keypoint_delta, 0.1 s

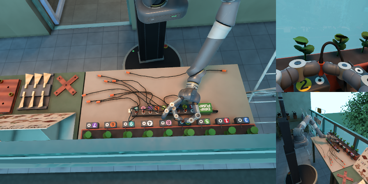R 164 891 240, -33 15 -93, -94 -3 33, 3, tips 0 -16 158, 30 95 176, 0 11 161, -30 95 176. Base. Camera 1009, -6 91 41, 100 7 0

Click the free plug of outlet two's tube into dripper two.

R500506500496498501505498498t500517489i500500500m500473480r500499500 B500500500
